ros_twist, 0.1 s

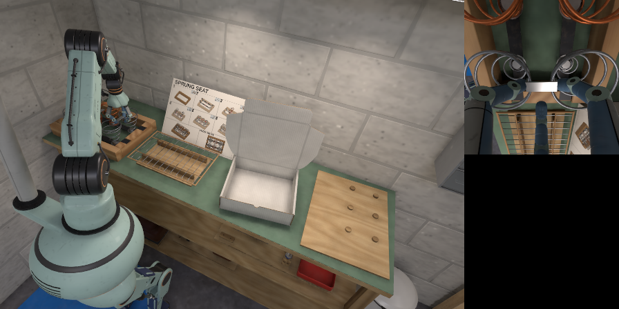R 446 316 910, 0 0 -100, 86 -51 0, 39, tips 0 -32 146, 28 16 146, -17 9 143. Base. Camera -356 -570 1715, 69 26 -67, 41 -91 7

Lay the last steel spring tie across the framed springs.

twist: {linear: {x: -0.001, y: 0.008, z: -0.003}, angular: {x: 0.00, y: 0.00, z: 0.00}}
gripper: {position: 0.024}
thumb: {thumb_x: 0.000, thumb_y: 0.000, thumb_z: 0.000}
index: {index_x: 0.000, index_y: 0.000, index_z: 0.000}
middle: {middle_x: 0.000, middle_y: 0.000, middle_z: 0.000}
cmd_vel: {linear: {x: 0.000, y: 0.000}, angular: {z: 0.00}}
